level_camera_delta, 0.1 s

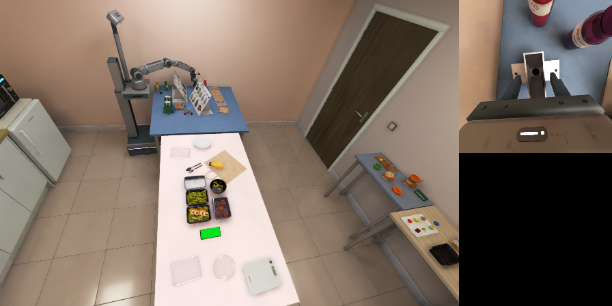R -308 1360 2591, 22 97 10, 47 -2 -88, 60. Base. Camera 1430, 9 72 69, 99 -13 0

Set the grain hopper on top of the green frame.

R503515501 B500500500
